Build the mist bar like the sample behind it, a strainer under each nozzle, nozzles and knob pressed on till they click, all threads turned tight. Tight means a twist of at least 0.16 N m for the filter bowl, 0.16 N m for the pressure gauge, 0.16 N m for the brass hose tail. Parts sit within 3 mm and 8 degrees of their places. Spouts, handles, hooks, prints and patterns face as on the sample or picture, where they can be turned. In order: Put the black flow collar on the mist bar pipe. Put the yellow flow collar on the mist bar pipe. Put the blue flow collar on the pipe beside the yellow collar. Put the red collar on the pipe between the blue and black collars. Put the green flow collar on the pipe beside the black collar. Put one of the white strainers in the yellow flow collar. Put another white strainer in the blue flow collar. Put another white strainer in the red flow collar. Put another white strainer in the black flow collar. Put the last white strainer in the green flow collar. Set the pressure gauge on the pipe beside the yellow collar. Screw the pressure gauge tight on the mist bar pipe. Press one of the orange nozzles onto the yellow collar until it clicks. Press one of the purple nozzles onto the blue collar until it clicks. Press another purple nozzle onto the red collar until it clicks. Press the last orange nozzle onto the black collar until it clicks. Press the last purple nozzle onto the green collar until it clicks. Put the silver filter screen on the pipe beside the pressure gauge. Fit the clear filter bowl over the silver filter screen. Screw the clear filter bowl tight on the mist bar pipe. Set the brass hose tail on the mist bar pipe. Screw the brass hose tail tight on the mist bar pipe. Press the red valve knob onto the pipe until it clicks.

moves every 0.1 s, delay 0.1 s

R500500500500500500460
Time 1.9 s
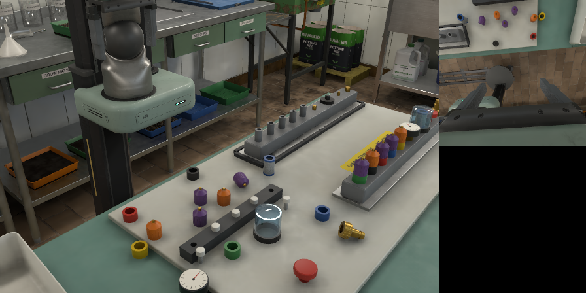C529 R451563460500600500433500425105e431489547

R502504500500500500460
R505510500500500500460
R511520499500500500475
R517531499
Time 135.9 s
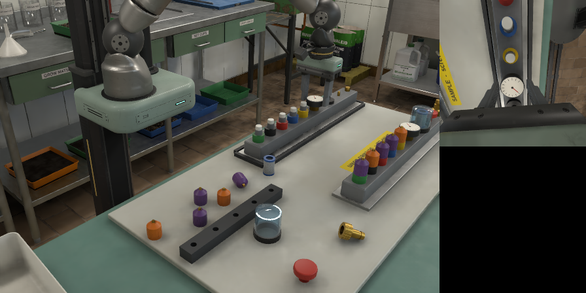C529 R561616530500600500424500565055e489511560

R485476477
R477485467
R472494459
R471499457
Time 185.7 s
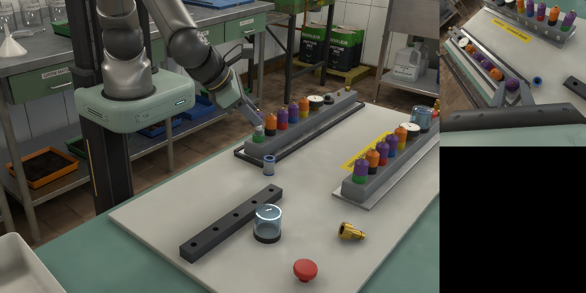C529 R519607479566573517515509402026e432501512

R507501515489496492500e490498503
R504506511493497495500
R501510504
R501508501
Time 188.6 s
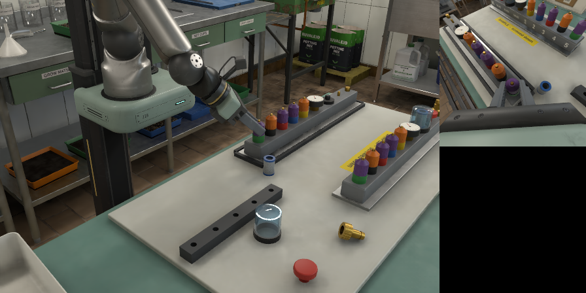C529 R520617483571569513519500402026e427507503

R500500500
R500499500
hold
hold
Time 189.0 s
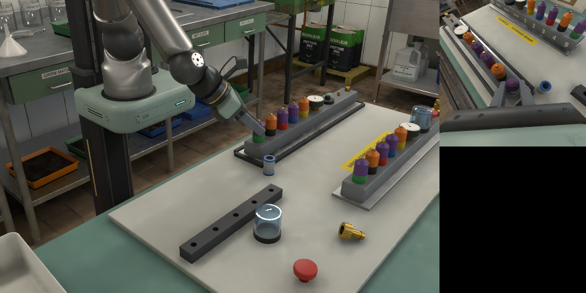C529 R520617483570570513519500402026e427507503

R500499500500500500516
hold
hold
hold
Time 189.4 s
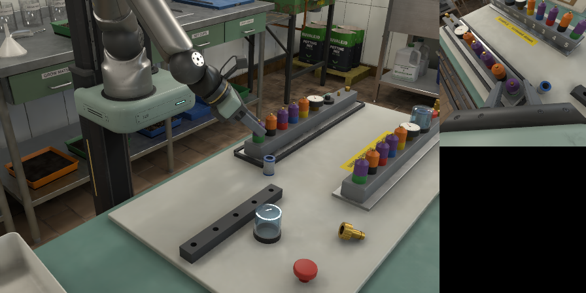C529 R520616483570570513519500402042e427507504

R499497500
R499491500
R500484500
R501479500
R501477498500500503500
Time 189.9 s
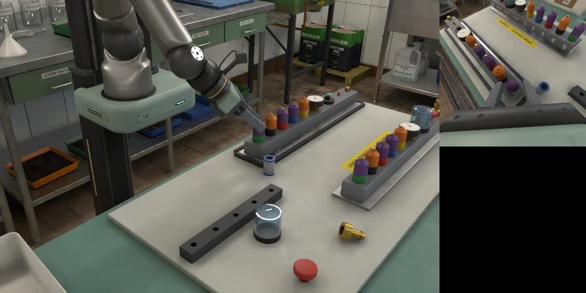C529 R520610483570570513519500402042e428502510

R501478492499500509500
R503484487497500515500
R504494482497500518500
R504503479497500518500
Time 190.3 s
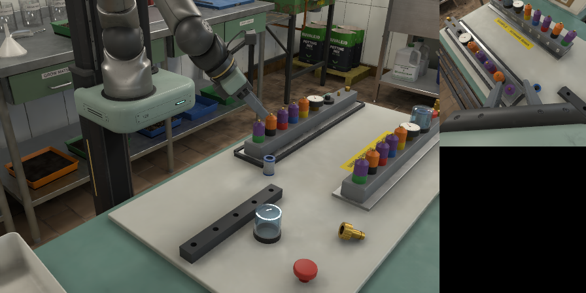C529 R521603479558581511519500402042e438498520

R504508479497500518500
R504510481497500518500
R504513483497500518500
R503516484497501518500
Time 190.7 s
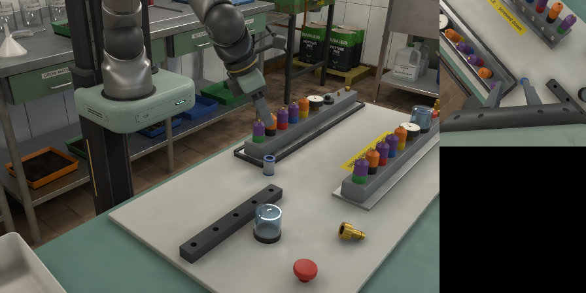C529 R523607469531595506519500402042e451502518

R502517487497501518500
R502520489496500518500
R502523492496500516500
R501522496498500512500
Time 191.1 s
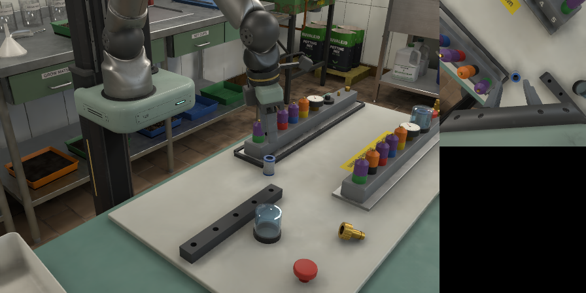C529 R524615465507600501519500402042e465509515

R500518498
R500512499
hold
R500501501
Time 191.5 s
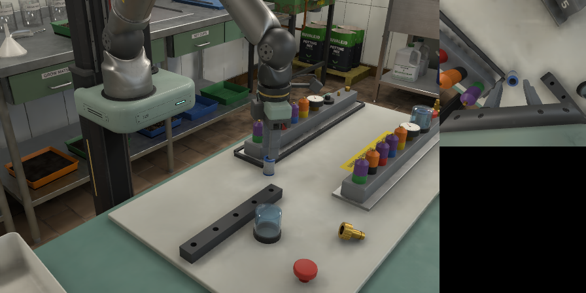C529 R524622464500600500518500402042e469512514

hold
hold
R500505500
R500511500
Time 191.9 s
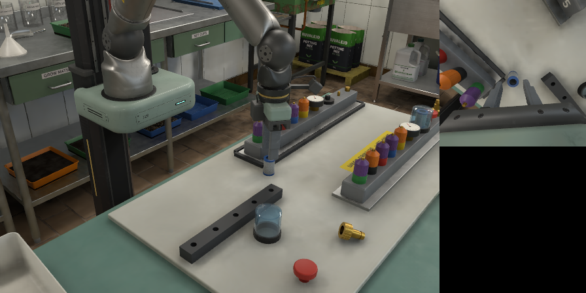C529 R524622464500600500518500402042e469512513

R500516500
R500518500
R500515500
R500510500
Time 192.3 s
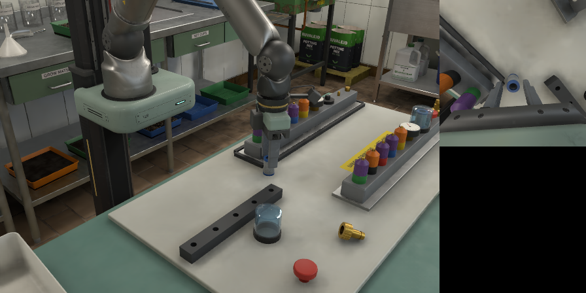C529 R524629464500600500518500402042e471515511

R499505500
hold
hold
hold
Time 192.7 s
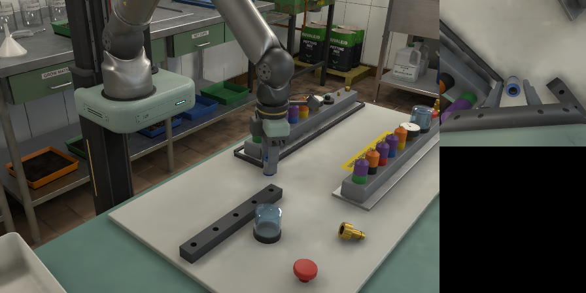C529 R524631464500600500518500402042e471516511

R500500500500500501479
hold
R501500500
hold
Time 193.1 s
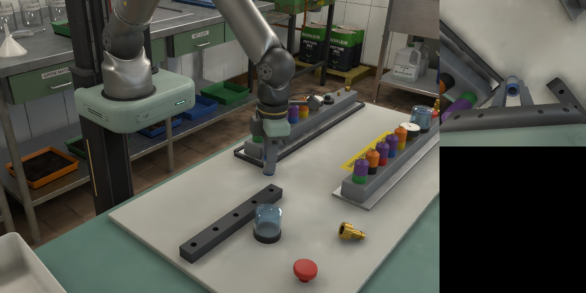C529 R524631464499600500518500402023e472516511

hold
hold
R500492500
R500483501
R504472506
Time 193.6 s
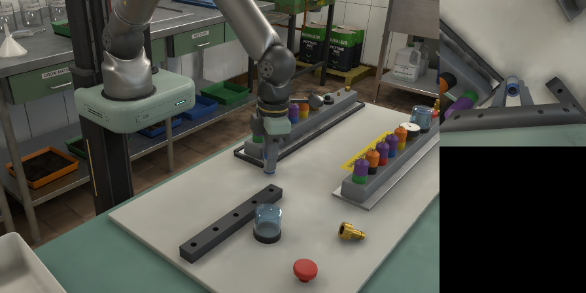C529 R524627464499600500518500402023e471514512

R509465513
R515466524
R521472533
R525479539500500500500
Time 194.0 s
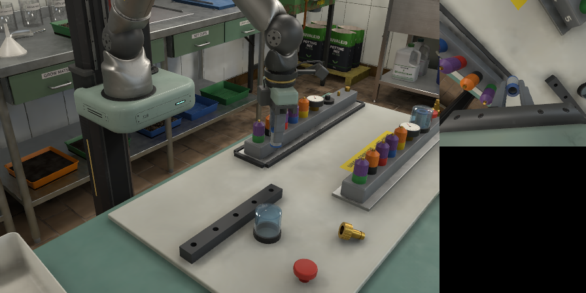C529 R531613474499600500518500402023e469508521

R526485541
R526488541
R527489541
R527489542
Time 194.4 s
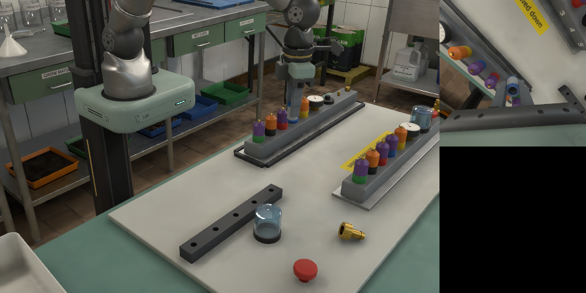C529 R542607493500600500518500402023e472505529

R527489542
R527489541
R526490541
R527490541
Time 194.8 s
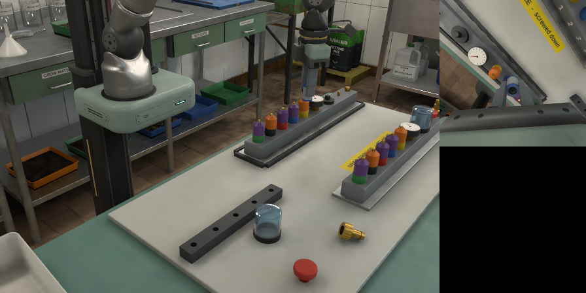C529 R553602511500600500518500402023e476505536

R527490542
R527492542
R527496542
R526505541
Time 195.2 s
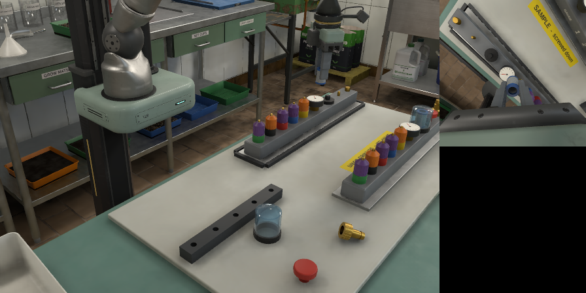C529 R565599530499600500518500402023e482508543

R524514537
R517524525
R509531514
R503526506
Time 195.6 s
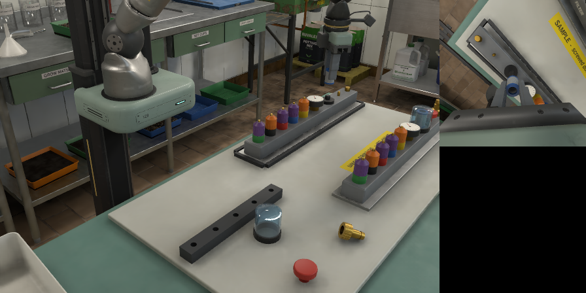C529 R573610543499600500518500402023e490514547

R501516501
R500507499
hold
hold
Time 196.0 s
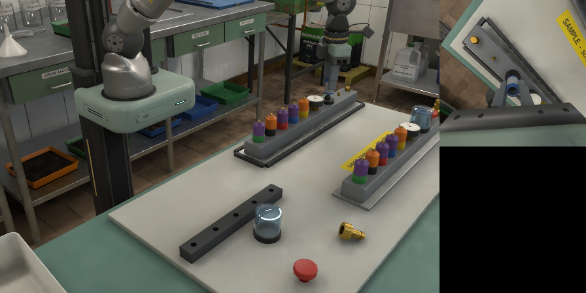C529 R573613543499600500518500402023e492515546

hold
R500501500
R499502500
R499503500
R500504500
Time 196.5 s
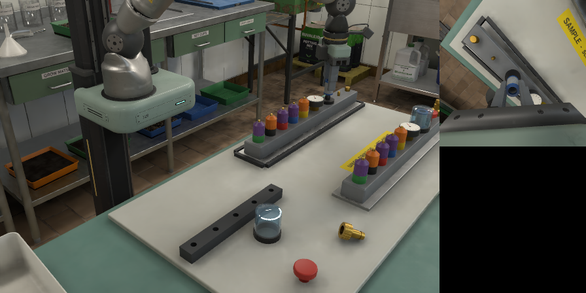C529 R572614543500600500518500402023e492515546

R500505500
R500506500
R500505500
R500505500
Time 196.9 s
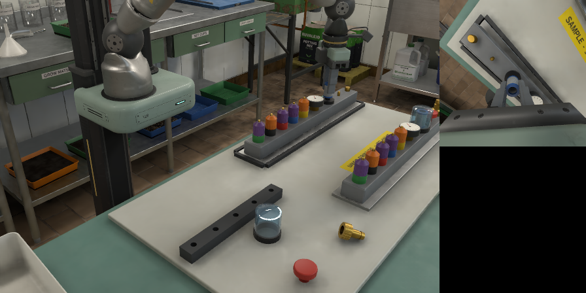C529 R572616543500600500518500402023e492516546

R500505500
hold
R500501500
hold
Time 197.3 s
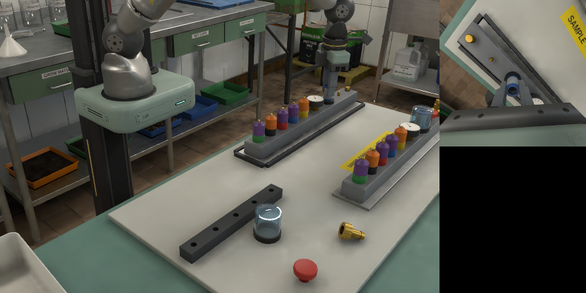C529 R572617543500600500518500402023e493516546

hold
R500500500500500500540
R500500500500500500540
R500500500500500500530
hold
